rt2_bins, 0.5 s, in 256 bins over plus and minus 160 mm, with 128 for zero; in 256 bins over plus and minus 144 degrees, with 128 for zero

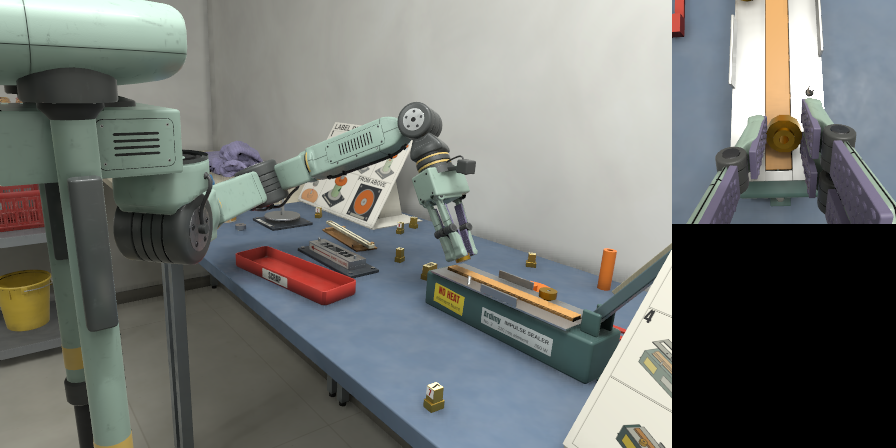R 697 -161 969, -2 -54 -84, -100 3 0, 24. Base. Camera 17 -745 1246, 55 79 -27, 82 -56 2

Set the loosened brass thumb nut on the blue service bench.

0 129 129 129 125 128 129 215 128 128 128
